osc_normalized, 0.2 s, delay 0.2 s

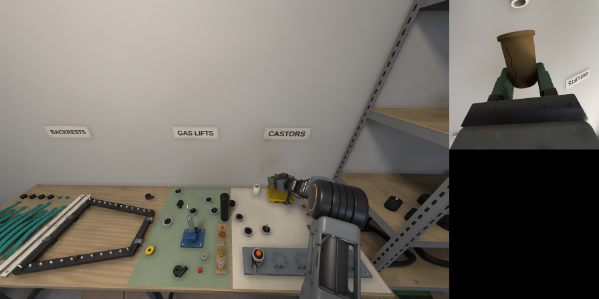R 685 -91 211, 80 48 -37, -52 86 0, 43. Base. Camera 31 168 766, 87 2 -49, 2 -100 0

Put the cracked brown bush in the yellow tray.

[0.118, -0.233, -0.131, 0.004, 0.002, -0.104, 0.29, 0.000, 0.000, 0.000]
